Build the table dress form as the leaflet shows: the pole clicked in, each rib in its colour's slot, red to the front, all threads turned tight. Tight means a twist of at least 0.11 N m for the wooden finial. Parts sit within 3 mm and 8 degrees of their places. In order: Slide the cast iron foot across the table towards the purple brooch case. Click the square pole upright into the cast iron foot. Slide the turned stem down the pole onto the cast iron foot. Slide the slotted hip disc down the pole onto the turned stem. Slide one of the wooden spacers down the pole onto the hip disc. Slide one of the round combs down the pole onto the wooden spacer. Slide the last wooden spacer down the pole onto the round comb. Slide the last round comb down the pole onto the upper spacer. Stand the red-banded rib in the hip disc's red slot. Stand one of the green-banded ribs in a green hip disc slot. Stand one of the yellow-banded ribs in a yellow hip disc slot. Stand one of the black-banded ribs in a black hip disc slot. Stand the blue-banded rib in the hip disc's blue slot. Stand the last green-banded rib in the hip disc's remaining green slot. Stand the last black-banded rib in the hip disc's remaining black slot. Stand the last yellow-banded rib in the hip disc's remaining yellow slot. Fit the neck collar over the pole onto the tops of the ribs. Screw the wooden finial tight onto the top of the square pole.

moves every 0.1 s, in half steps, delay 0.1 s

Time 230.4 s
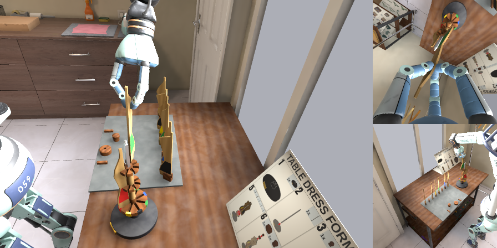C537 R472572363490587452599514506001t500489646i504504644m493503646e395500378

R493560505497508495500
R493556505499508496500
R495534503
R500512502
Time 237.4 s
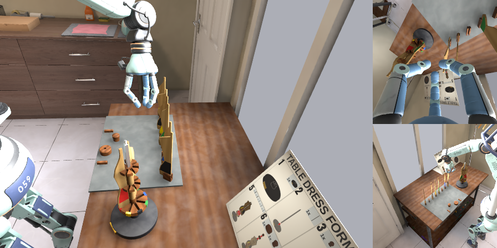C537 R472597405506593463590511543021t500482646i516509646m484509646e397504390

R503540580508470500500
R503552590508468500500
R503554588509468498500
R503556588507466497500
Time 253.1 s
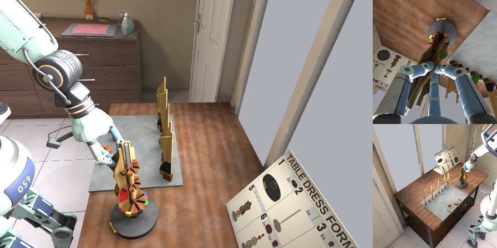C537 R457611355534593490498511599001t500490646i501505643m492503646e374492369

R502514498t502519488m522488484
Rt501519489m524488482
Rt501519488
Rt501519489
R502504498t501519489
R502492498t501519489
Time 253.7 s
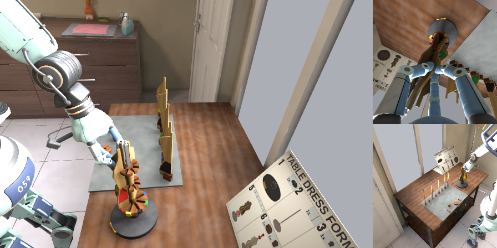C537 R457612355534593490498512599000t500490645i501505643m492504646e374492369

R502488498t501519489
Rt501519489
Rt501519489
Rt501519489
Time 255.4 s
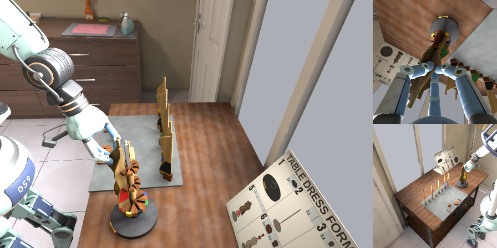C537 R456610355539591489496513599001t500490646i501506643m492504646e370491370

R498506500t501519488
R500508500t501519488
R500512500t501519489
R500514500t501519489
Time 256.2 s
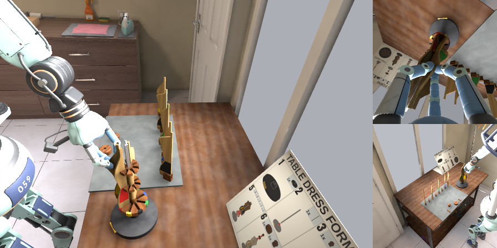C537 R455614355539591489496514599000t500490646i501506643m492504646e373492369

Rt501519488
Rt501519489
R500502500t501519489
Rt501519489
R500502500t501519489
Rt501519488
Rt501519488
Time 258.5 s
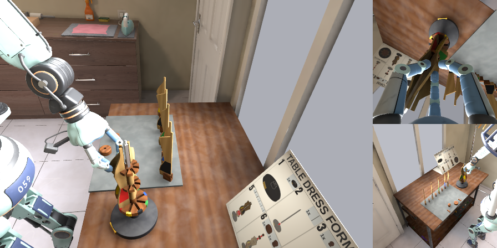C537 R455614355539591489496514599019t500482647i515509646m484509647e373492369

hold
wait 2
R500466500
R500432500
R500416500
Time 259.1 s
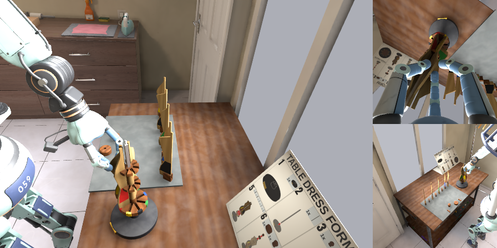C537 R455609355540591489497514599020t500482647i515509646m484509647e367491370

R499420504
R498450522502506500500
R497488546502514498500
R497526569505518497500
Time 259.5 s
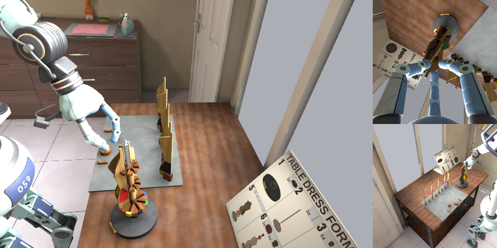C537 R455596357540591489498513599020t500482647i515509646m484509647e359490371

R498548583507522497500
R509558587507526497500
R528558585507526495500
R548552577507526493500
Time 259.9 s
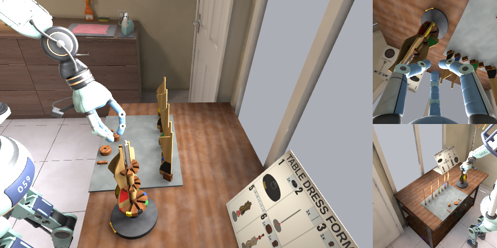C537 R455604374539591485515510598020t500482647i515509646m484509647e366491372

R562546569507524493500
R571542565507524495500
R573540561507524493500
R570538559507522493500
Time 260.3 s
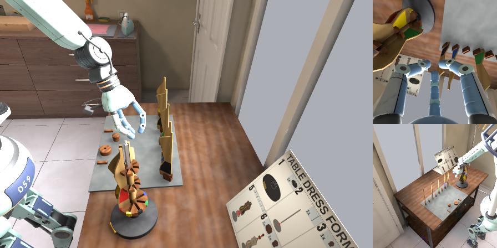C537 R468615390540590481534505594020t500482647i515509646m484509647e386497380

R561534551507520495500
R537520530505512497500
hold
hold
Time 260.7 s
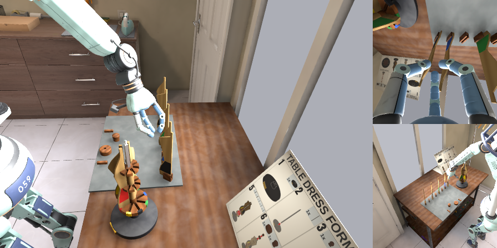C537 R480622400539589479546501589020t500482647i515509646m484509647e399504388

hold
hold
hold
R518508489
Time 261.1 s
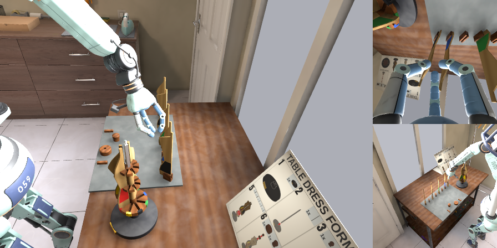C537 R480621400540589479546500589020t500482647i515509646m484509647e399504388

R535516478500498502500
R540520475
R536516481
R520510490
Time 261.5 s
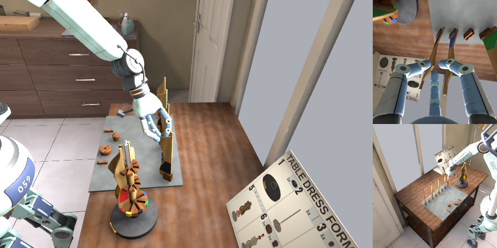C537 R486624396539590479546500589020t500482647i515509646m484509647e404507387

hold
hold
R500500500t500506500i496498500m505497500
hold
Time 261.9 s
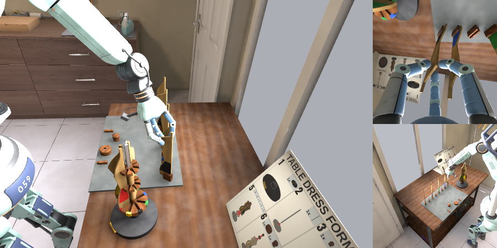C537 R489625395539590479546500589020t500482647i515509646m484509647e406509387

Rt500506500i496498500m505497500
Rt500506500i496497500m505497500
Rt500501499i496497500m501500499
Rt500500499i496497500
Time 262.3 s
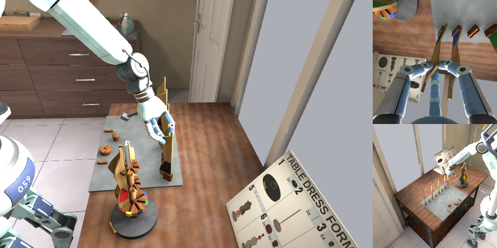C537 R489625395540590479546500589009t500488648i511507647m489506648e406509387

Ri495497499
Rt500506498i496497498m505497498
Rt500514494i488492492m514491493
Rt500520489i481488485m521487486
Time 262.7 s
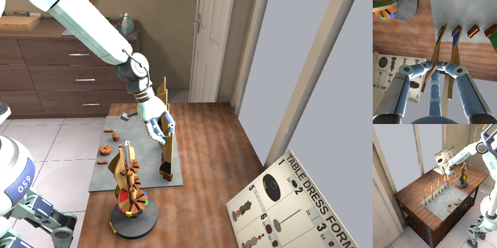C537 R489626395539590479546500589005t500488647i508506647m491506646e406509387

Rt500520488i480486483m520486485
Rt500520488i480486484
Ri481486485
Ri481485485
Rt500519489m517486486
R500494500
R500468500
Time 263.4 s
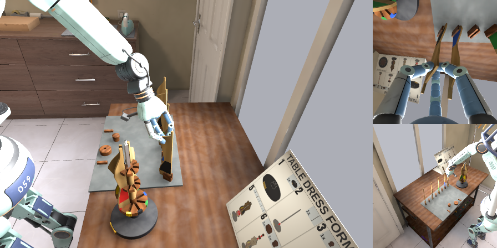C537 R489625395539590479546500589001t500490646i506505645m495505645e405508387

R500438500
R500422500i482485485m517485486
R496420497
R478424487498506500500
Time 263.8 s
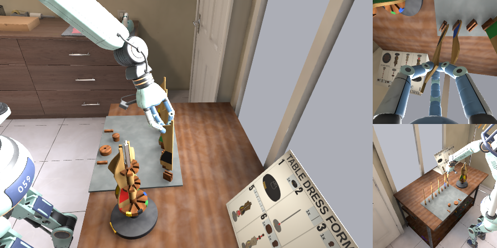C537 R489612395540590480546500589001t500490646i506505645m495505645e400504385

R456426477500514500500i483484485
R440428472500518500500
R437430469500520502500
R437432469500520502500t500520488m516484486
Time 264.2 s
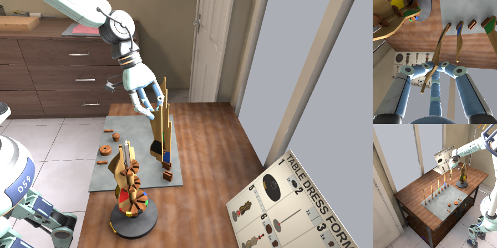C537 R477594389537589475556500583001t500489647i506504645m495505645e383495379

R437432469500520502500
R435432467500520502500
R440432466500520502500
R450430455498520500500
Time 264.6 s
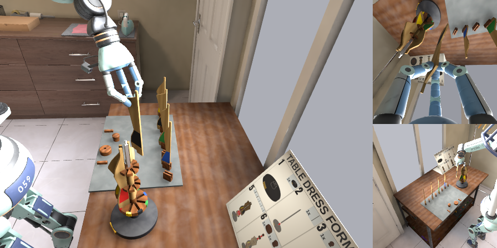C537 R463579382533590470567500574001t500489647i506504645m495504645e366491373

R465430448498520500500i484484486m515484486
R479430441498520502500
R494442440498518502500
R509468445498512500500
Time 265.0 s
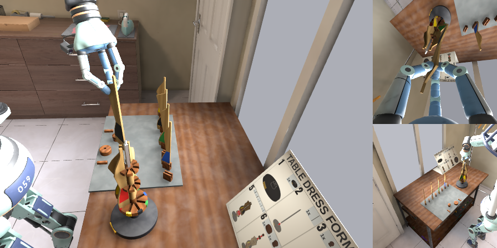C537 R458565371529589466576500565001t500489647i506504645m495504645e358490370

R519494457498506500500
R513504476
R505502493
Ri485483486m514484487
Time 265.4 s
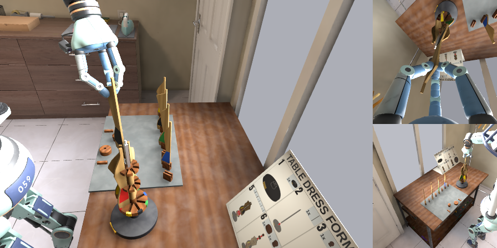C537 R460563363528589464578500562001t500489647i506504645m495504645e359490370

hold
R500502500
R501506496
R502510492
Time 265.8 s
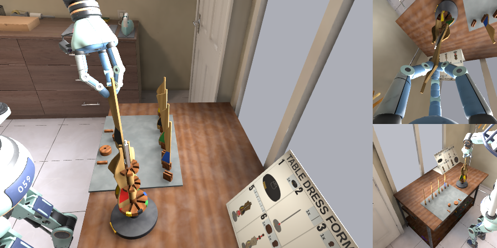C537 R460564363528589464578500562001t500489647i506504645m495504645e359490370

R499510494
R498508498
R500510500i486483487m513484488
R500516500
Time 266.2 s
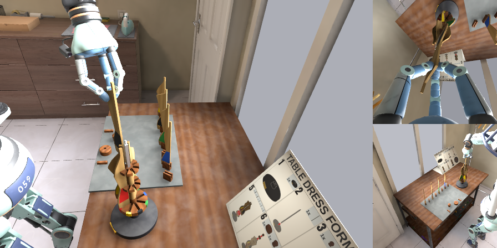C537 R460566362528589464578500562001t500489647i506504645m495504645e359490371

R500512500
Rt501521487
hold
hold
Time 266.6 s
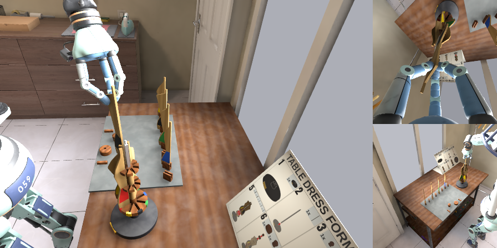C537 R460568362528589464578500562001t500489647i506504645m495504645e360490371

R502526502500502500500
R501552504500504500500i487483487m512483488
R503564505498504502500
R503556505
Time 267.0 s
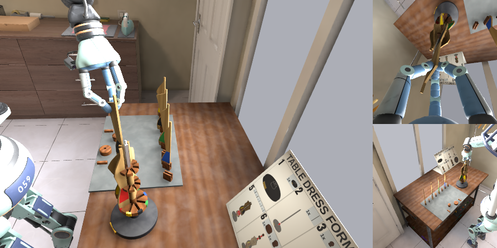C537 R460575363527589463580501560001t500489647i506504645m495504645e362490371

R502536502
hold
R498500500t501522487i488483488m511483489
hold
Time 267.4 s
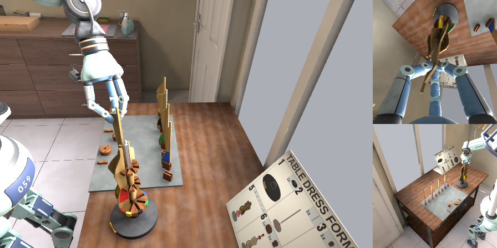C537 R461581363527589462580502560001t500489647i506504645m495504645e366491372

R500500500
R502502500
R502508498500502500500
R500514498
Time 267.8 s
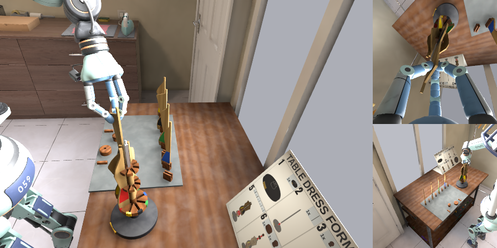C537 R461582363526589462580502560001t500489647i506503645m495504645e366491372

R500518500
R500512500
hold
Rt501522486i488483489m510482489
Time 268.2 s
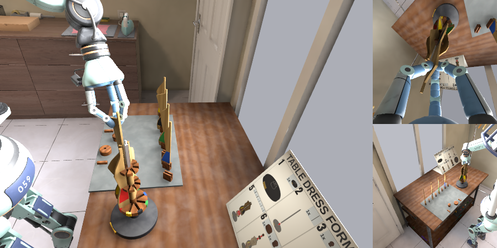C537 R461585363526589462580502559001t500489647i506503645m495504645e368491372

hold
R500504500
R500528500500498500500
R500554498
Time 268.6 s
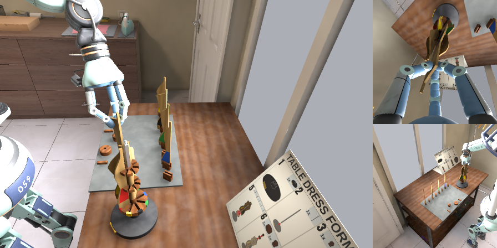C537 R461586363526589462580501560001t500488647i506503646m494503645e368491372

R500566498502498500500
R500564498502496500500
R500552498
R500538498
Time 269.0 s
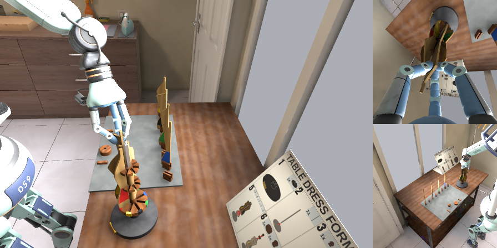C537 R461601363527589463579501561001t500488647i506503646m494503645e376493374

R500518498
hold
hold
R500502500
R500508500
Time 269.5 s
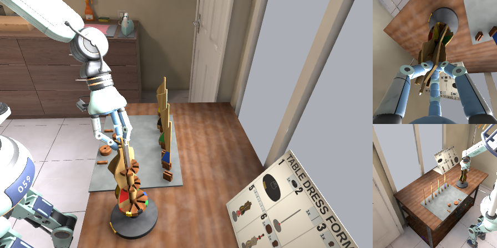C537 R461603362527589464579501561001t500488647i506503646m494503645e377493374

R500512500
R500516500
R500516500
R500514500t501523486m509483490
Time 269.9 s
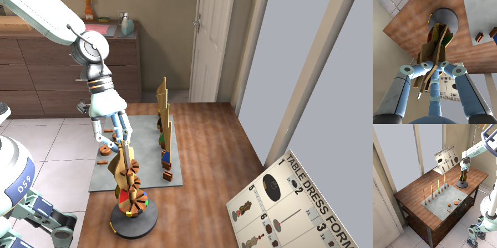C537 R461606362527589463579501561001t500488647i506503646m494503645e380494374

R500508500
hold
hold
hold
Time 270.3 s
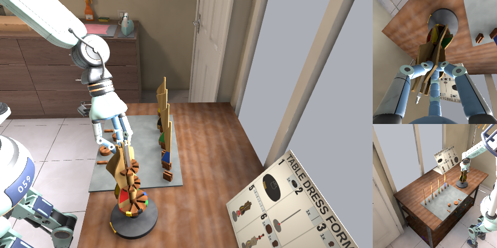C537 R461607362527589463579501562001t500488647i506503646m494503645e380494374

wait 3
R500504500t501517491i491490493m508489493
Rt500505498i498496498m502496498
Rt500499500i501501500m499501500
Rt500496500i503501500m497501500
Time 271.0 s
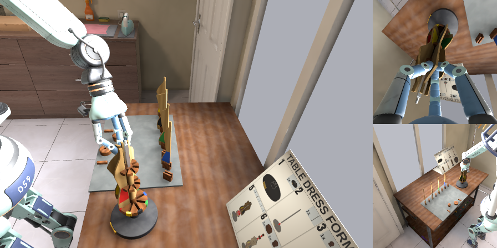C537 R461607362527589463579501561001t500488647i506504646m494504645e380494374

Rt500495499i506503500m495503500
Rt500494499i509505500m492504501
Rt500497499m490505501
Rt500499500i505503501m490505502
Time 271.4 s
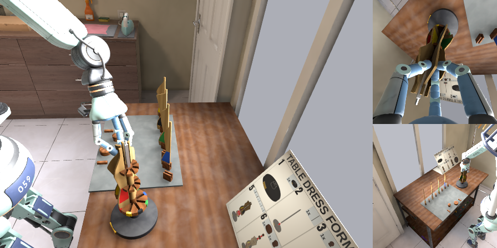C537 R461608362527589463579501561015t500481646i513507646m489507645e380494374

Rt500501500m491504502
Rm492503502
R500500498m494502502
hold
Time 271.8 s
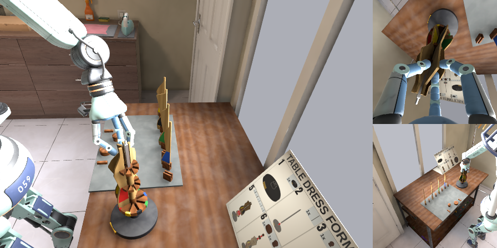C537 R461608362527589463579501562022t500482646i516510647m483510646e380494374

Rm496501502
Ri499499500
Rm497500502
hold
Ri499498499m498500501
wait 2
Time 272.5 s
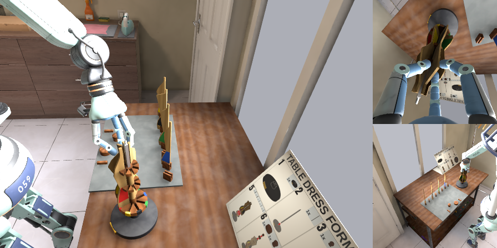C537 R461607362527589463579501562022t500482646i515509647m483510647e380494374

R500466498m498499501
R500430498m499499501
R500414498m501499500
R501422504i501501500
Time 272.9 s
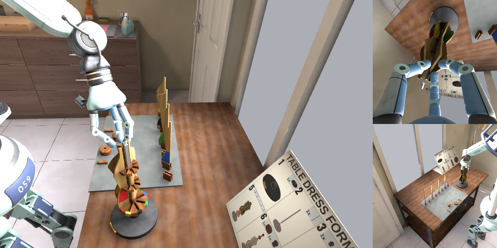C537 R461595362527589464579501562021t500482646i515508646m482509648e372492373

R511454525500494502500m502500498
R521496547502488502500m502500499
R530532565504484503500
R534554576504482503500
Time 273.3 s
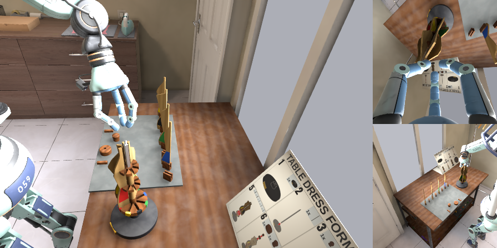C537 R465592372529590467574501568021t500482646i516509646m484509647e374492374

R535562578504480503500
R535564580504480503500
R535564580504480501500
R533564582504478501500
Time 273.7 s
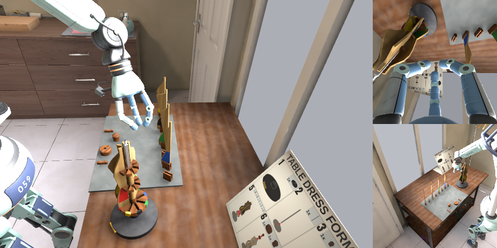C537 R473606389531591473563502578021t500482646i516509646m484509647e388498381

R533562580506478501500
R535562578506480501500
R532560574504480501500
R528552567504482501500
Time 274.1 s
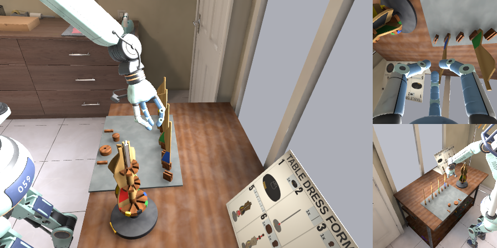C537 R479618405533592479552501585021t500482646i516509646m484509647e397503388

R517530538504490501500
R506510513
hold
hold
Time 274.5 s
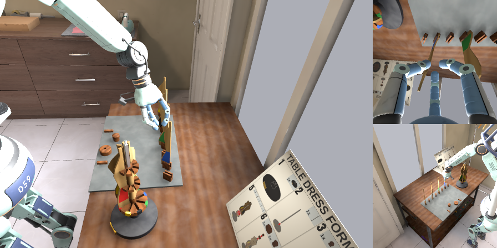C537 R482624412533593483547500588021t500482646i516509646m484509647e403508393

R517510487500498502500
R531518476500496502500
R538520475
R534516480
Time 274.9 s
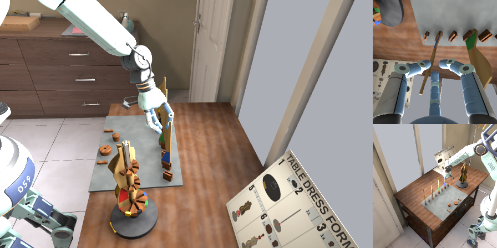C537 R488627408533593483545500589021t500482646i516509646m484509647e407511392

R520508490
hold
hold
R500500500t500504500i497498500m505497500
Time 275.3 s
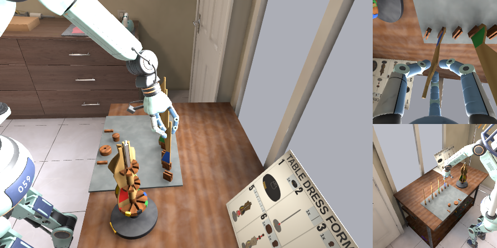C537 R490628407533593483545500589021t500482646i516509646m484509647e409513392

hold
Rt500504500i496498500
Rt500505500i496498500m505497499
Ri496498500m505497499
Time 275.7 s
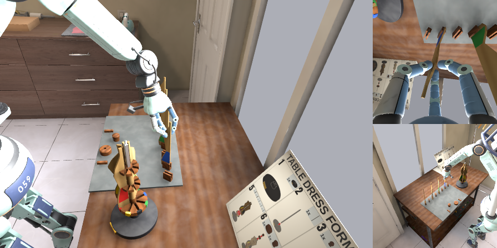C537 R490628407533593483545500589012t500486646i513507646m489506647e409513392

Rt500505500i496498500m505497500
Rt500501500i500499500m501499500
Rt500508496i492495495m508494494
Rt500515491i484490488m517489487
